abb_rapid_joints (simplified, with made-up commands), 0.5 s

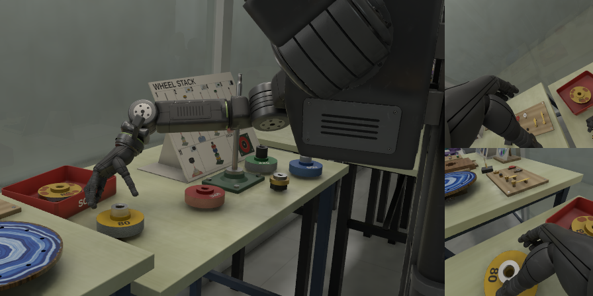R joints 40 37 -48 75 89 -62 6, 528 -136 816, -46 49 -74, 86 44 -24, 80, tips 12 -7 104, 18 86 105, 3 86 105, -10 86 103, -23 83 88. L joints 137 2 -117 73 -72 68 -115, 566 -52 1225, 0 0 -100, -100 0 0, 81, tips 13 10 103, 18 -89 104, 3 -90 105, -11 -90 102, -24 -88 86. Torso joints 725. Base. Camera 18 728 1207, 29 -92 -27, -95 -31 5
T_ROB_R: MoveAbsJ [40.3,36.7,-48.0,75.3,88.7,-62.1,5.8], v10, fine, tool0;
T_ROB_R: g_MoveTo 80.0;
T_ROB_R: Set_thumb [12.4,-6.9,104.3];
T_ROB_R: Set_index [17.8,85.8,105.4];
T_ROB_R: Set_middle [2.8,85.6,105.0];
T_ROB_R: Set_ring [-10.4,85.6,102.6];
T_ROB_R: Set_little [-23.3,83.5,88.2];
T_ROB_L: MoveAbsJ [136.5,2.3,-117.2,72.9,-71.9,67.9,-115.3], v10, fine, tool0;
T_ROB_L: g_MoveTo 80.6;
T_ROB_L: Set_thumb [12.7,10.3,103.3];
T_ROB_L: Set_index [17.7,-89.0,104.3];
T_ROB_L: Set_middle [3.3,-89.5,105.2];
T_ROB_L: Set_ring [-10.5,-90.1,102.1];
T_ROB_L: Set_little [-23.7,-87.9,85.7];
Set_torso [725.0];
Set_base [0.0,0.0,0.0];

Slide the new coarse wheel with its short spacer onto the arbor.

T_ROB_R: MoveAbsJ [38.2,34.1,-48.5,71.1,88.1,-59.5,2.0], v60, fine, tool0;
T_ROB_R: Set_thumb [12.5,-7.0,104.7];
T_ROB_R: Set_index [17.8,85.8,105.7];
T_ROB_R: Set_middle [2.8,85.8,104.9];
T_ROB_R: Set_ring [-10.4,85.3,102.2];
T_ROB_R: Set_little [-23.7,85.0,87.3];
Set_base [0.0,-0.1,0.0];
